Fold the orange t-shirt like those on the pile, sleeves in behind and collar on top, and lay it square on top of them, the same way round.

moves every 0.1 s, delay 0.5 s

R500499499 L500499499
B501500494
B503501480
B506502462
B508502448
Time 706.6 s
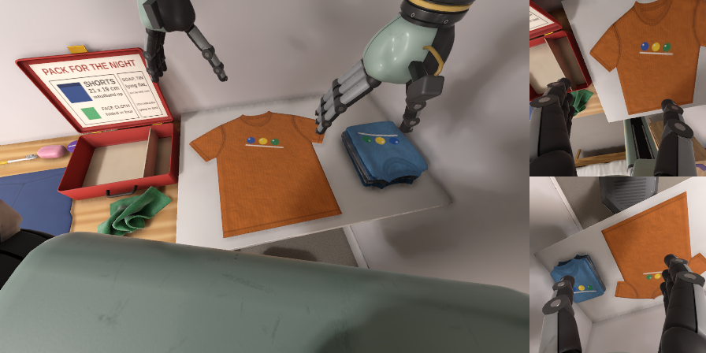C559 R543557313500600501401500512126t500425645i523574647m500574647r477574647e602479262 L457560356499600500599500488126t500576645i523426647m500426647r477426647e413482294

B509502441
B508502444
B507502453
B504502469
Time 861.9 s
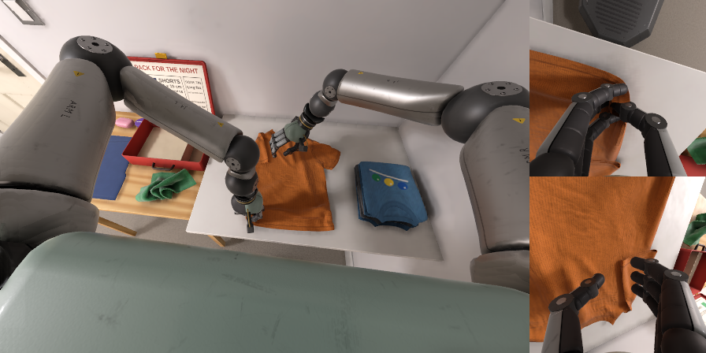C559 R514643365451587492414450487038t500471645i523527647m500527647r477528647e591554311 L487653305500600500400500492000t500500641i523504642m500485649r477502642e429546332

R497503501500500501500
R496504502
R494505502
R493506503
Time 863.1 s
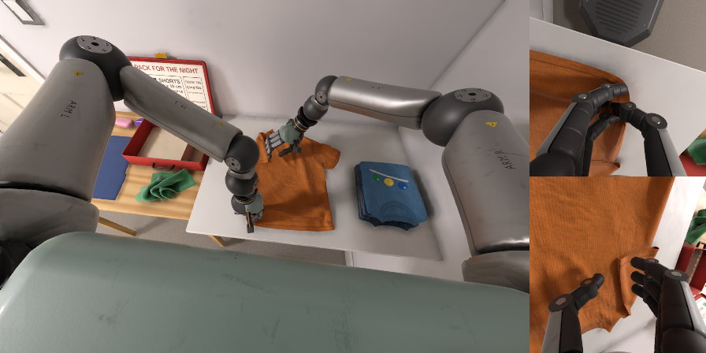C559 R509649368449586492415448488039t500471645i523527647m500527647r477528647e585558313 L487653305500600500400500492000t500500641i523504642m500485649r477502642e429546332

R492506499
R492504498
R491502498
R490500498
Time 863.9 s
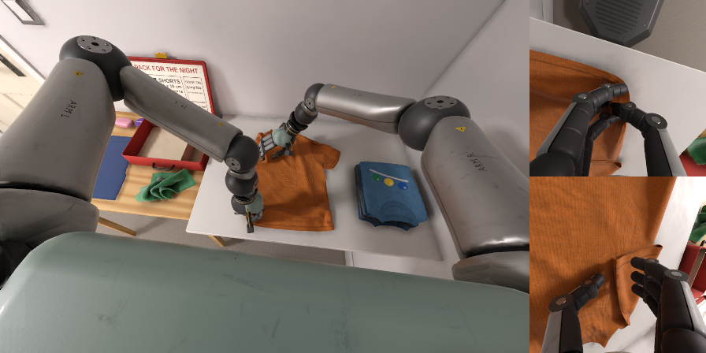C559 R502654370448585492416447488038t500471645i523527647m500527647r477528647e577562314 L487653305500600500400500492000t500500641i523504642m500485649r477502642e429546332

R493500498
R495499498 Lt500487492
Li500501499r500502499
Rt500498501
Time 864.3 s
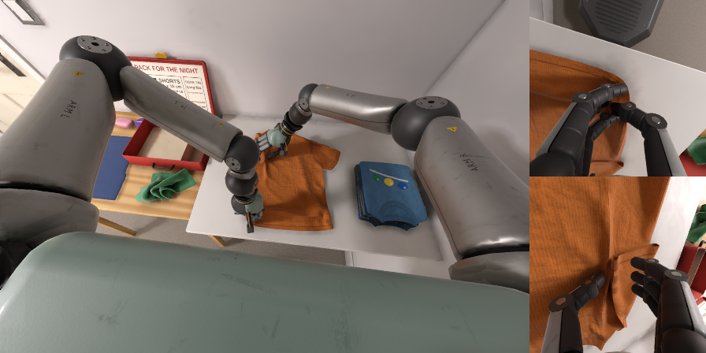C559 R498654369448585492416448488038t500471645i523527647m500527647r477528647e574563315 L487653305500600500400500492000t500499641i523504642m500485649r477502642e429546332

Lm500522492r500502500
hold
R500500499t500498500
hold
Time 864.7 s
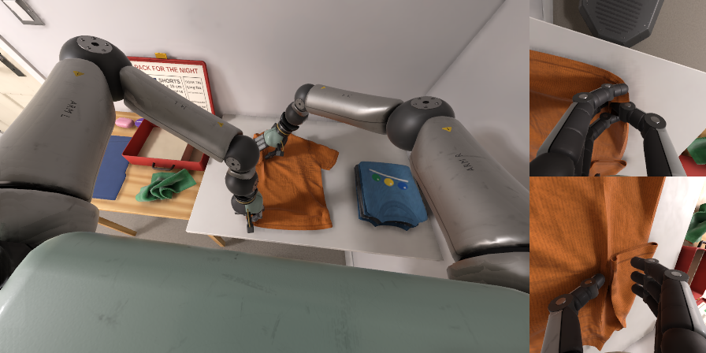C559 R496654369448585492416448488038t500471645i523527647m500527647r477528647e573563315 L487653305500600500400500492000t500499641i523505641m500484649r477503642e429546332

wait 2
R503500499
R505500499
R509500500500501501500
R511500500
R513500500
R512500500t500497501
R510500499
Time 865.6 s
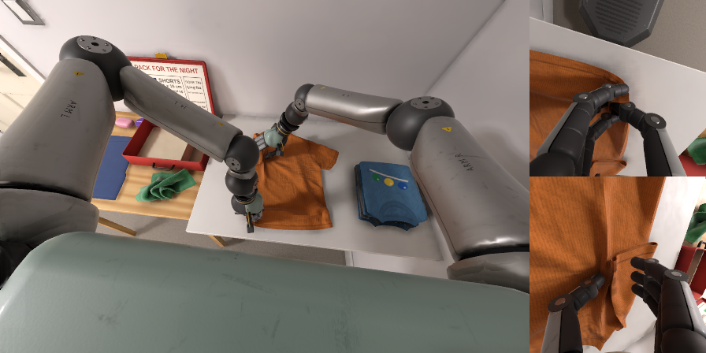C559 R496654369448585492416447488038t500471645i523527647m500527647r477528647e574563315 L487653305500600500400500492000t500499641i523505641m500484649r477504642e429546332

R507498499501500498500
R504492499501500496500
R502487498501500494500t500497501
R500488498502499491500t500500501
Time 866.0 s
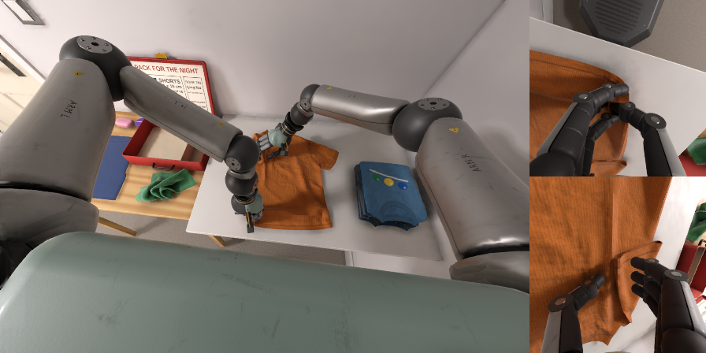C559 R501654370447585493416447488038t500471644i523527647m500527647r477528647e577563314 L487653305500600500400500492000t500499641i523505641m500484649r477504642e429546332

R499491499502499489500t500501500
R498494498502499488500
R497495498502499488500t500502500r500499500
R497496498502499488500t500501500
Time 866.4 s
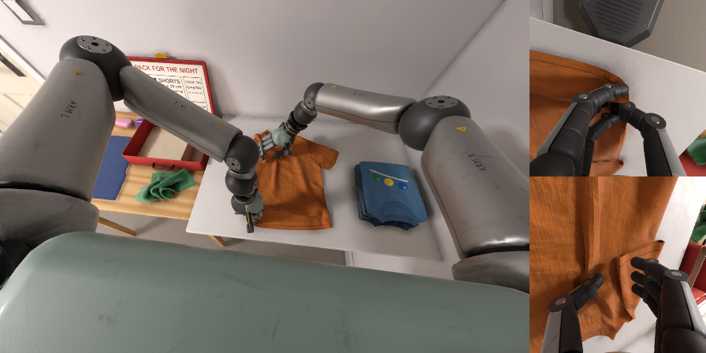C559 R503652370451587493414450488040t500470645i523527647m500527647r477528647e578560314 L487653305500600500400500492000t500499641i523505641m500484649r477504642e429546332

R497497499502500488500
R496497499502500488500
R495497498502499488500t500501500i500499500e466490501
R494498498502499488500
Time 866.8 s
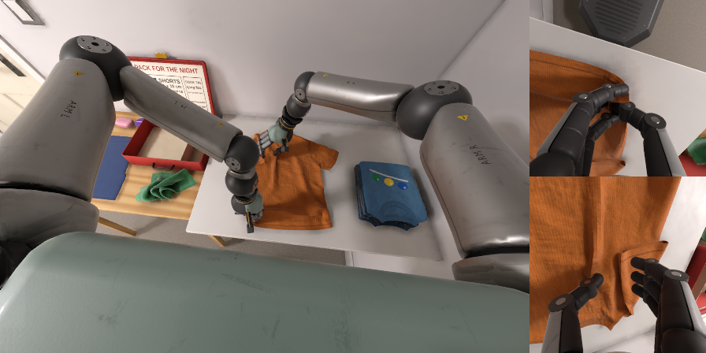C559 R503649370468595496407467485039t500470645i523527647m500527647r477528647e571554317 L487653305500600500400500492000t500499641i523505641m500484649r477504642e429546332

R494497498502499489500
R495498498502499490500
R496499499502500492500
R496499499501500494500
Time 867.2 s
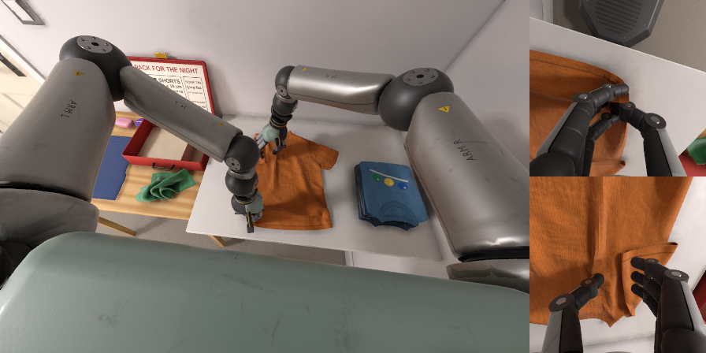C559 R502649369485599498402485484039t500471646i523527647m500527647r477527647e558549317 L487653305500600500400500492000t500499641i523505641m500484649r477504642e429546332

R498498498501500496500
hold
R501499499500500499500
hold
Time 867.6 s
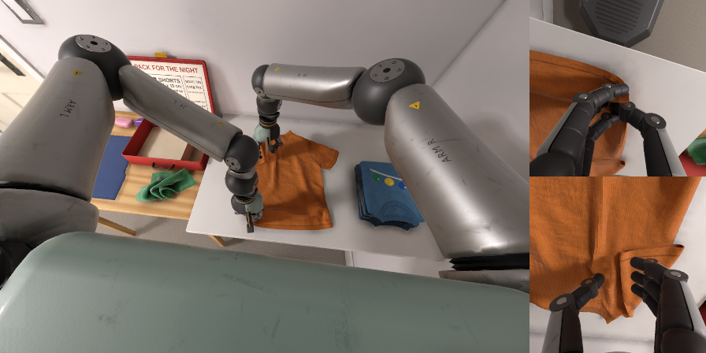C559 R500648369499600500402499483038t500471646i523527647m500527647r477527647e546548317 L487653305500600500400500492000t500499641i523505641m500484649r477504642e429546332

hold
R501499498
hold
R500501499
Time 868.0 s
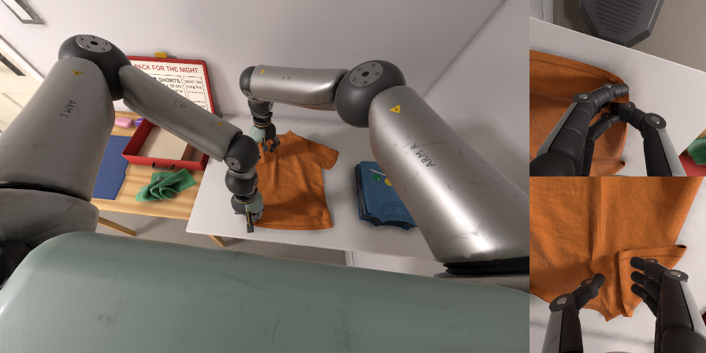C559 R499648369504600502402504483038t500471646i523526647m500527647r477527647e542548316 L487653305500600500400500492000t500499641i523505641m500484649r477504642e429546332

R497504500500500499500
R495506500500500498500
R495506500501501498500
R497507499501501498500
R499507498
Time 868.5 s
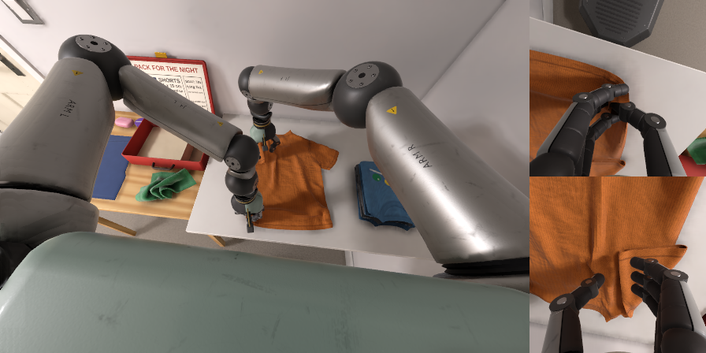C559 R499648369504600501402505483038t500471646i523526647m500527647r477527647e541549316 L487653305500600500400500492000t500499641i523505641m500484649r477504642e429546332

R500507498500500500500
R501508499
R501506498
R501502498
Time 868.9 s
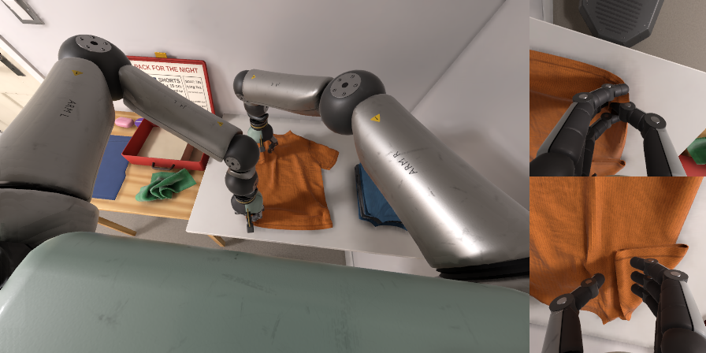C559 R497651370507600501402507484038t500471646i523526647m500527647r477527647e534552314 L487653305500600500400500492000t500499641i523505641m500484649r477504642e429546332

hold
hold
hold
hold
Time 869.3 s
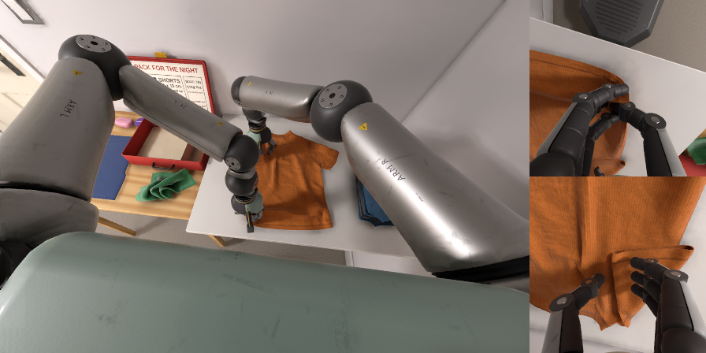C559 R496655370508600501402508484038t500471646i523526647m500527647r477527647e532555313 L487653305500600500400500492000t500499641i523505641m500484649r477504642e429546332

R502499498
hold
R502499498
hold
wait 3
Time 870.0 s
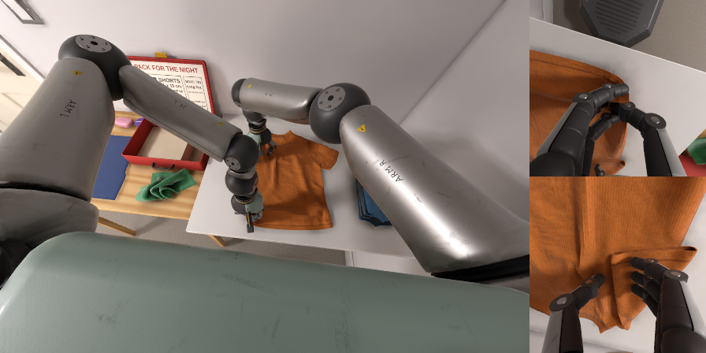C559 R496655370508600501402508484038t500471646i523526647m500527647r477527647e533555313 L487653305500600500400500492000t500499641i523505641m500484649r477504642e429546332

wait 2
R501500498
hold
R502500498
R502500498
R501501498
hold
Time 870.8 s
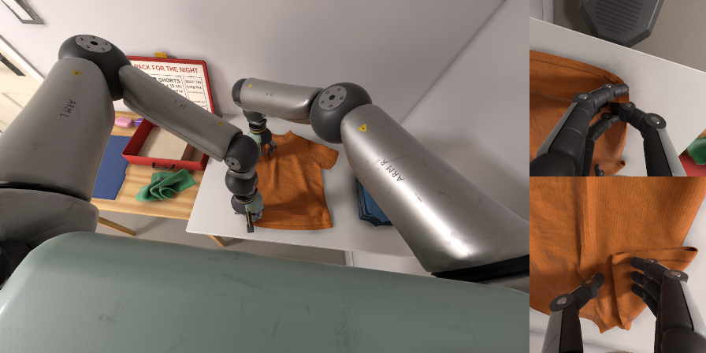C559 R496655370508600501402508484038t500471646i523526647m500527647r477527647e533555313 L487653305500600500400500492000t500499641i523505641m500484649r477504642e429546332

R501500498
hold
R502500498
hold
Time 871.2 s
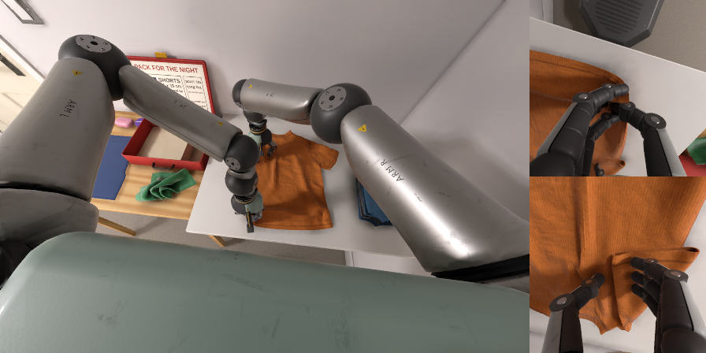C559 R496656370508600501402508484038t500471646i523526647m500527647r477527647e533556313 L487653305500600500400500492000t500499641i523505641m500484649r477504642e429546332

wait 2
R502501498499500503500
R502501498499500506500t500503500i500498500m500497500r500498500
R501501498499500505500t500504499m500498500
R500501498t500510497i500495499m500495499r500495499
R498501498500500501500t500517495i500491498m500491498r500491498
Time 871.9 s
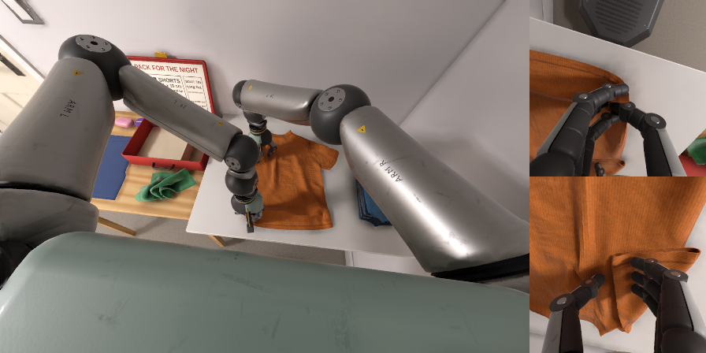C559 R496656370508600501402508484038t500471646i523526647m500527647r477527647e533556313 L487653305500600500400500492000t500499641i523505641m500484649r477504642e429546332

R498500498t500522492i500488497m500488497r500488497
R499500498t500519493i500489497m500489497r500489497
R499499498t500513495i500491498m500491498r500491498
R499499498t500506499i500494499m500494499
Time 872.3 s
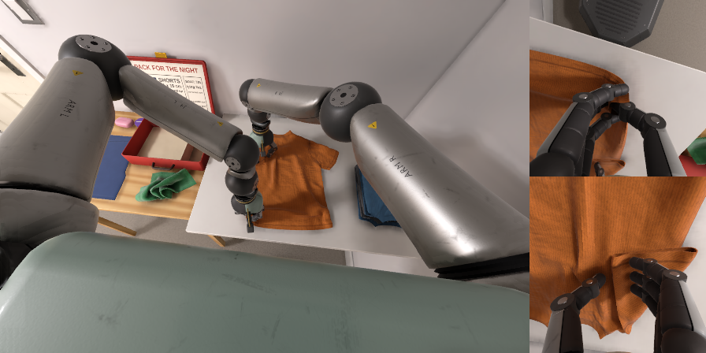C559 R496657370501600500401501484032t500475645i523524647m500525647r477525647e537556314 L487653305500600500400500492000t500499641i523505641m500484649r477504642e429546332

R498499498t500502501m500496500r500496500
R498499497t500501501 Lm500523491
R498499497t500503500i500498500m500494499r500497500
R499499498i500498500
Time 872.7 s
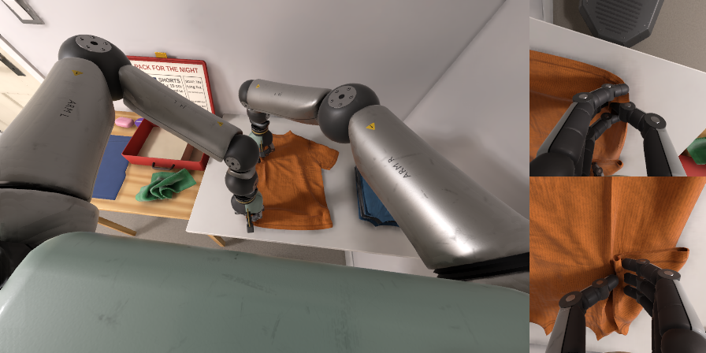C559 R495657370501600500401501484000t500495638i523512644m500513644r477513644e537556314 L487653305500600500400500492000t500499641i523505641m500484649r477504642e429546332

R499499498t500506498i500496500m500493498r500497500
R499499498t500509496i500495499m500491497r500495499
R499499498t500510496i500495499m500489497r500495499
R498499498t500511494i500495498m500488496r500495498
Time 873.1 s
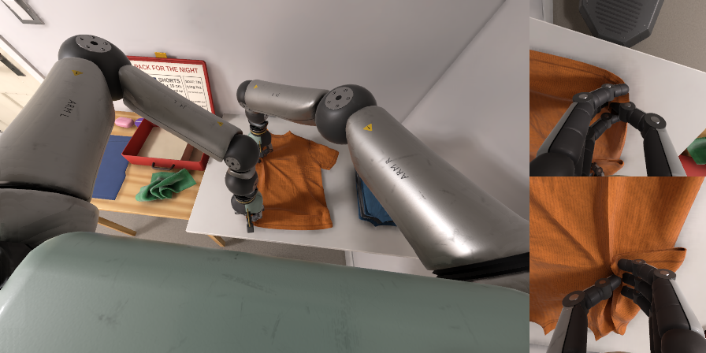C559 R494657369501600500401501484000t500495640i523509643m500513645r477509644e536556314 L487653305500600500400500492000t500499641i523505641m500485649r477504642e429546332

Rt500511494i500496499r500496499
Rt500512494m500487495r500496499
Ri500498500
Rm500486495
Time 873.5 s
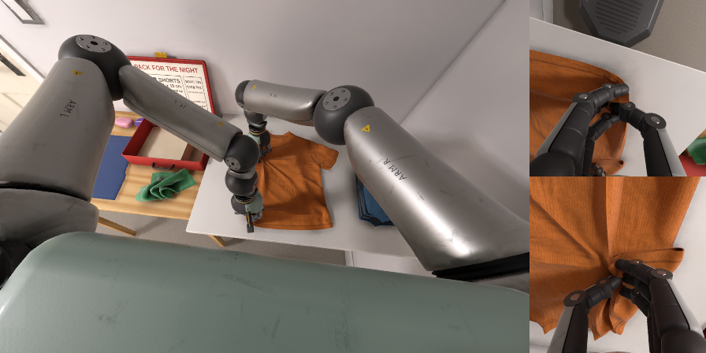C559 R493657369501600500401501484000t500496640i523504643m500513646r477505643e535557314 L487653305500600500400500492000t500499641i523505641m500485649r477504642e429546332

Rt500512493i500498499r500497499
Rm500485495
Ri500498499
Ri500498500
Rt500513493
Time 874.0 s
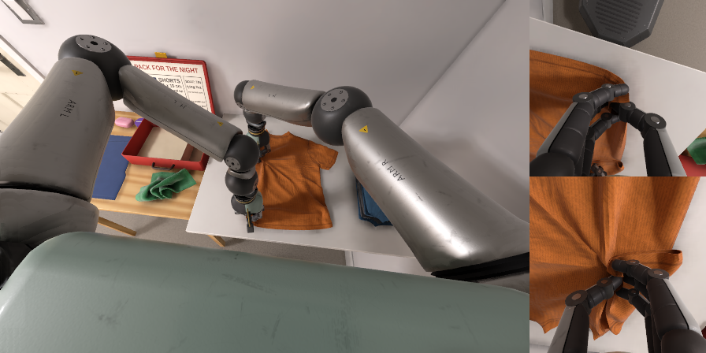C559 R492657369501600500401501484000t500497641i523501642m500513647r477501642e534557314 L487653305500600500400500492000t500499641i523505641m500485649r477504642e429546332

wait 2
Rm500484495r500498500
R501498498i500498499m500484494
R503496499
R504494500t500514492m500483494r500497499
R505492500
R505492499
R505493499i500498500
R505493500
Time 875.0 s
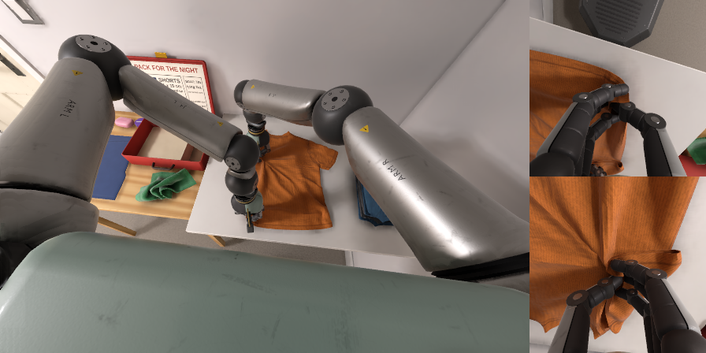C559 R493656369501600500401501484000t500498641i523499642m500514647r477500643e535556314 L487653305500600500400500492000t500499641i523505641m500485649r477504642e429546332

R505492500
R505492499
R505493499m500481493
R504494499
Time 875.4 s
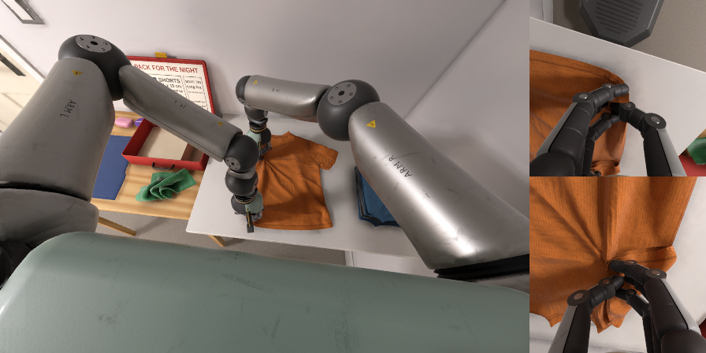C559 R494654370501600500401501484000t500499640i523498642m500514648r477498642e537554314 L487653305500600500400500492000t500499641i523505641m500485649r477504642e429546332

hold
hold
R501499499
hold
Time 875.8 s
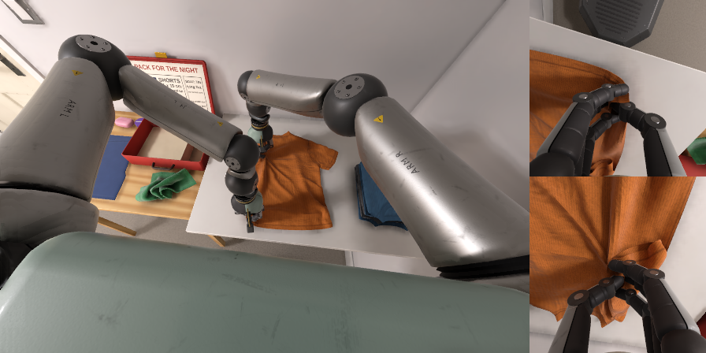C559 R496651371501600500401501484000t500499640i523497642m500514648r477498642e539552315 L487653305500600500400500492000t500499641i523505641m500485649r477504642e429546332

hold
hold
hold
hold
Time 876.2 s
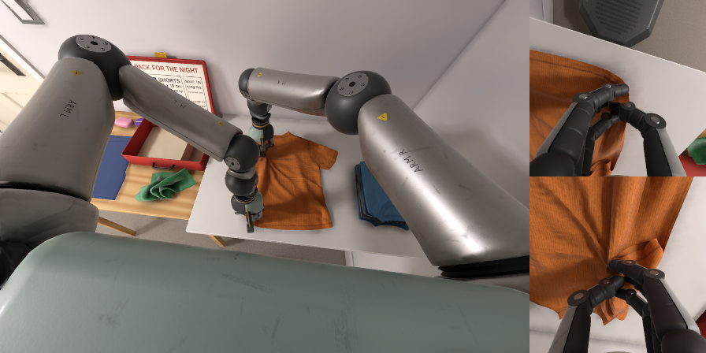C559 R496650371501600500401501484000t500499641i523497642m500514648r477498642e539551315 L487653305500600500400500492000t500499641i523505641m500485649r477504642e429546332

R504501498
R507502497
R508502497
R508502498
R506502498
R505501498t500512493
R504501498t500507496i500502501m500485494r500502501
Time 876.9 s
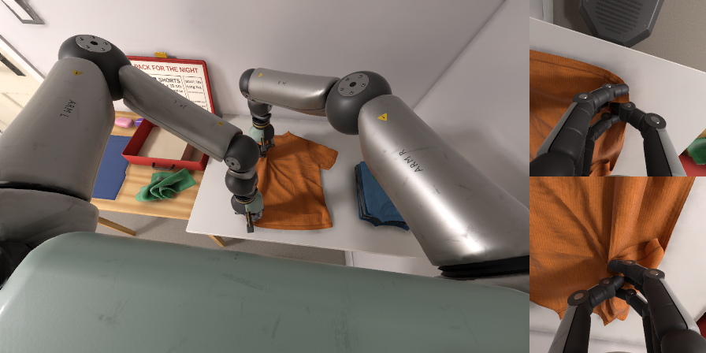C559 R498651370501600500401501484000t500499641i523497642m500514648r477498642e540552315 L487653305500600500400500492000t500499641i523505641m500485649r477504642e429546332

Rt500498501i500508503m500491497r500507503
R501500498t500487504i500515504m500498498r500514504
Rt500484504i500516503m500500498r500514503
Rt500483504i500511502m500501498
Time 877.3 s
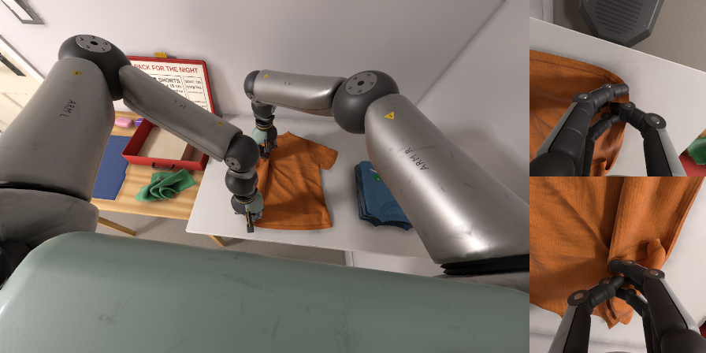C559 R500652370501600500401501484000t500499641i523497642m500514648r477498642e543552316 L487653305500600500400500492000t500499641i523505641m500485649r477504642e429546332

Rt500490502m500502500
Rt500497501
Rt500499500i500503500m500502500r500503500
Rt500497500i500505501m500505501r500505501
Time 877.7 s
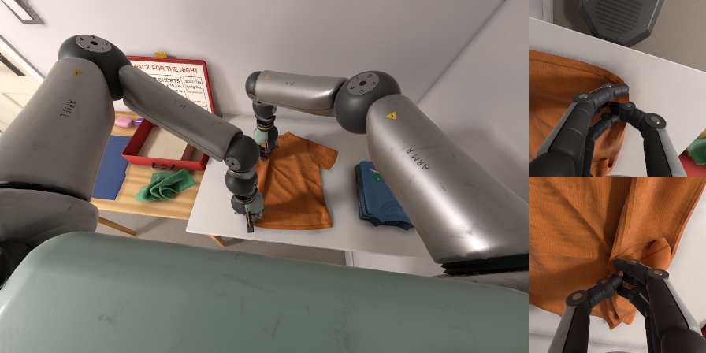C559 R500652370501600500401501484003t500491643i523509646m500512647r477509646e543552316 L487653305500600500400500492000t500499641i523505641m500485649r477504642e429546332

Ri500505500m500504500
Ri500503500m500503500
hold
Rm500501500r500501500
Rt500499500i500501500m500501500r500501500
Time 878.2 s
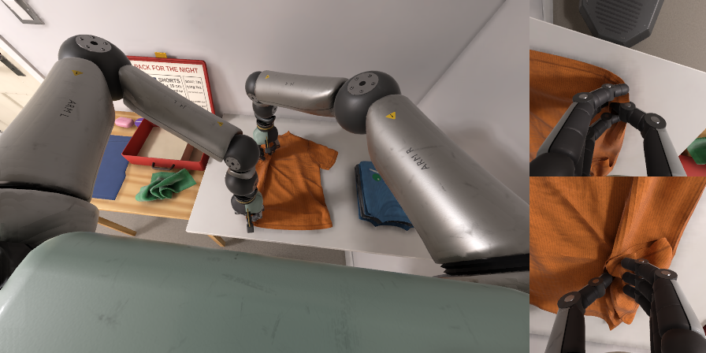C559 R500652370501600500401501484015t500483645i523515646m500515646r477515646e543552316 L487653305500600500400500492000t500499641i523505641m500485649r477504642e429546332

Rt500495500i500504500m500504500r500505500
Rm500504500r500504500
hold
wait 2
Rt500499500i500502500m500502500r500501500
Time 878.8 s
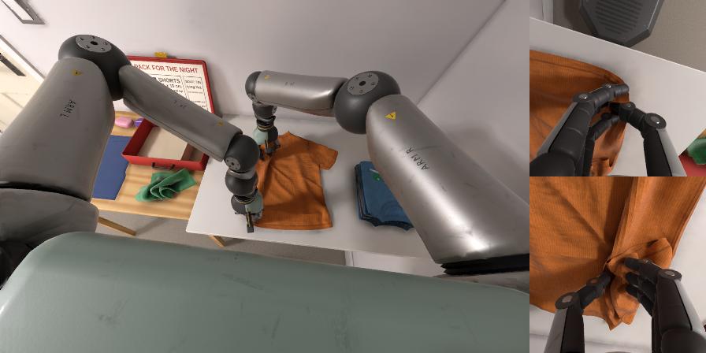C559 R500652370501600500401501484023t500479645i523520646m500520647r477520647e543552316 L487653305500600500400500492000t500499641i523505641m500485649r477504642e429546332

Rt500497500i500504500m500504500r500504500
hold
hold
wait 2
R501498498
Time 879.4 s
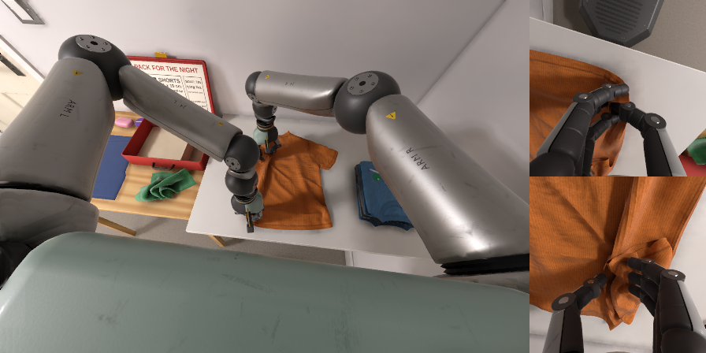C559 R500652370501600500401501484032t500474645i523524647m500524647r477524647e543552316 L487653305500600500400500492000t500499641i523505641m500485649r477504642e429546332

hold
R501497499
R501496499
R500495498
R501494498
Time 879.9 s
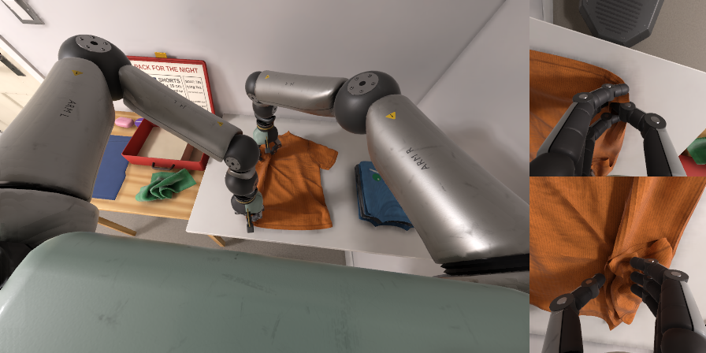C559 R500652370501600500401501484036t500472645i523526647m500526647r477527647e543552316 L487653305500600500400500492000t500499641i523505641m500485649r477504642e429546332

R501494498
R501493498
R501493498
R501492498
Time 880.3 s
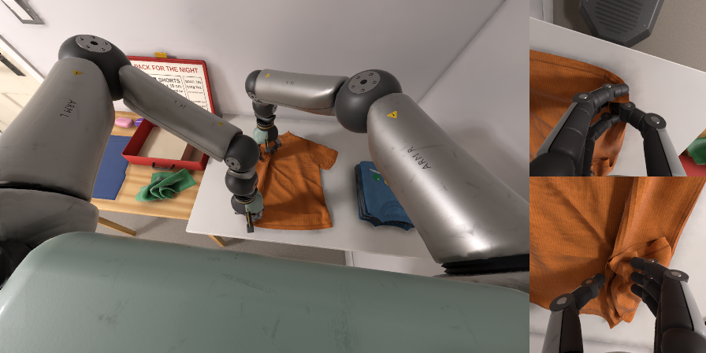C559 R500651370501600500401501484037t500472645i523526647m500526647r477527647e544551316 L487653305500600500400500492000t500499641i523505641m500485649r477504642e429546332

R500492497
R501491497
R501491498
R501494498
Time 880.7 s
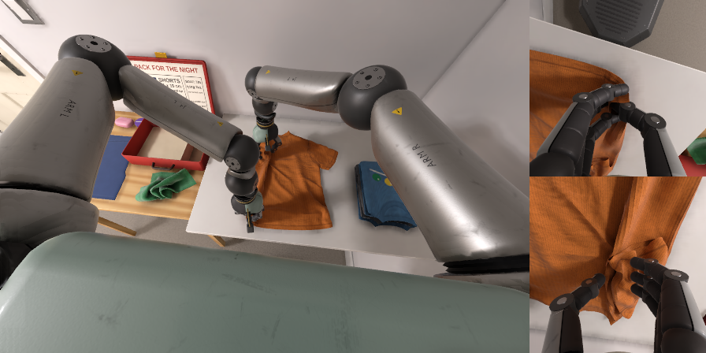C559 R500649370501600500401501484037t500472645i523526647m500526647r477527647e545549316 L487653305500600500400500492000t500499641i523505641m500485649r477504642e429546332

hold
hold
R501499499
hold
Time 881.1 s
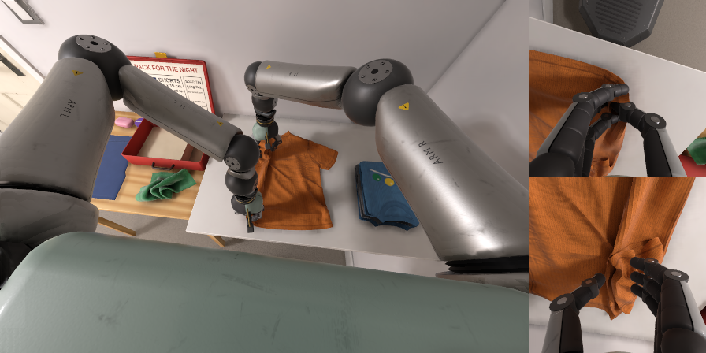C559 R500645370501600500401501484037t500472645i523526647m500526647r477527647e546547316 L487653305500600500400500492000t500499641i523505641m500485649r477504642e429546332

hold
R498500498i500499500m500499500r500499500
R495501498t500501500i500498500m500498500r500498500
R494502499t500504499r500497499
R493502499500501501500t500502500i500499500
R493502499t500503500i500499500
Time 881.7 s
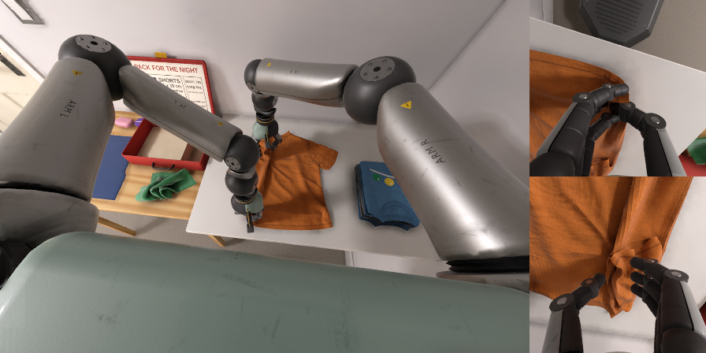C559 R500645370501600500401501484037t500472645i523526647m500526647r477527647e546547316 L487653305500600500400500492000t500499641i523505641m500485649r477504642e429546332

R495502499t500501500m500499500
hold
R500500498t500499500
hold
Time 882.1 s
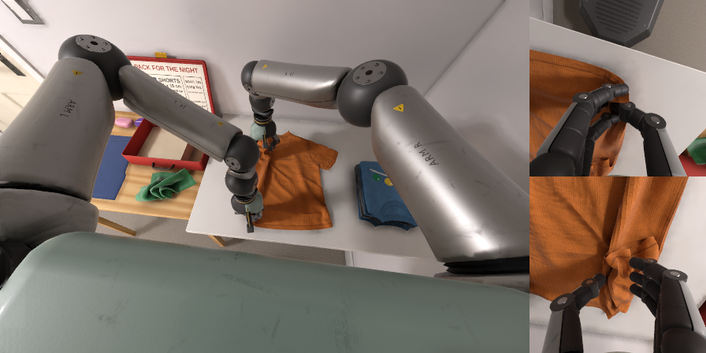C559 R497646370501600500401501484033t500474645i523525647m500525647r477524646e543548316 L487653305500600500400500492000t500499641i523505641m500485649r477504642e429546332

hold
R498501500t500501500i500499500
R495504502500501501500m500499500
R494506502500502501500t500503499
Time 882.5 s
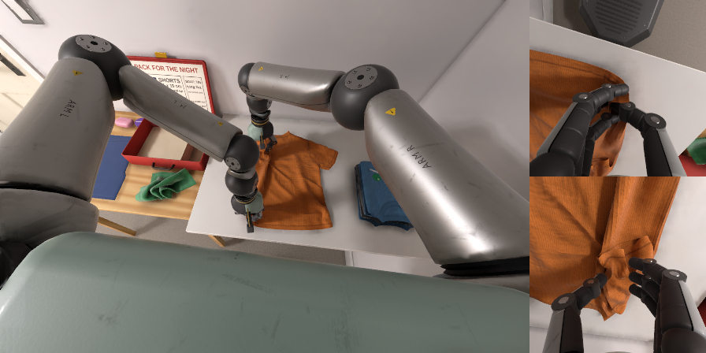C559 R495647370500600500401500484032t500475645i523524646m500524647r477524646e541549316 L487653305500600500400500492000t500499641i523505641m500485649r477504642e429546332

R495507501500502501500t500506499i500497500m500497500r500498500
R498507500t500501500i500499500m500499500r500499500
R500508498t500499500
R501508498m500501500
R501508498
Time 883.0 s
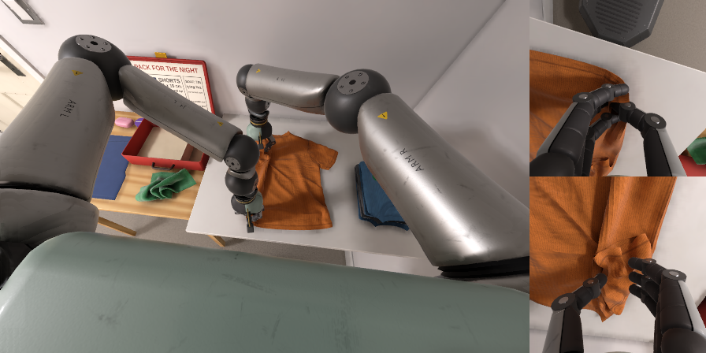C559 R493649371499600500401499486030t500475645i523524646m500523646r477524646e537552315 L487653305500600500400500492000t500499641i523505641m500485649r477504642e429546332

R501508498
R501508498
R501505498
hold
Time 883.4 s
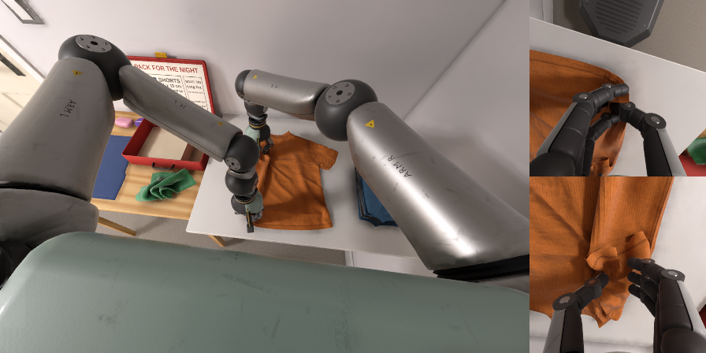C559 R493653371499600500401499487028t500476645i523522646m500522647r477523646e535555314 L487653305500600500400500492000t500499641i523505641m500485649r477504642e429546332

hold
hold
hold
hold
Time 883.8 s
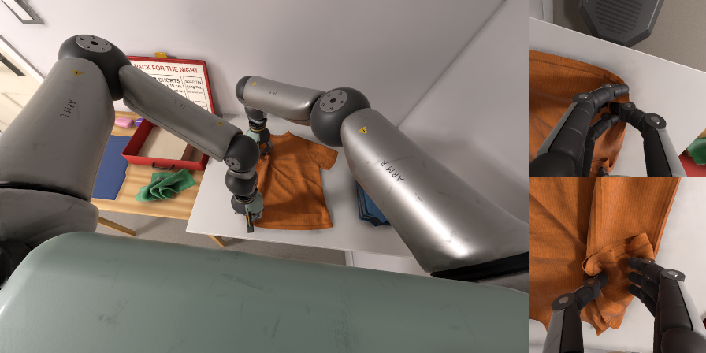C559 R492656371499600500401499487029t500476645i523522646m500523647r477523646e533558313 L487653305500600500400500492000t500499641i523505641m500485649r477504642e429546332

Rt500502500i500498500m500497500r500498500
Rt500503500m500498500r500499500
Rt500510497i500495499m500495499r500496499
R502499498500500501500t500516494i500491497m500492497r500492498
Rt500520492i500489497m500489497r500489497
hold
Rt500507498
Rt500503500i500496500m500496500r500496500
Rt500499502i500498500m500497500r500498501
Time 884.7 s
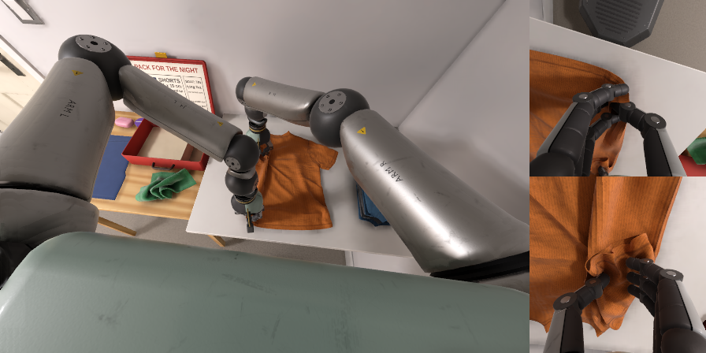C559 R493656371498600500401498487012t500486641i523516645m500517645r477517645e534558313 L487653305500600500400500492000t500499641i523505641m500485649r477504642e429546332

Rt500503500i500497500m500495499r500497500
Rt500503500i500497500r500497500
Rt500508497i500495499m500494498r500495499
Ri500495499m500493498r500495499
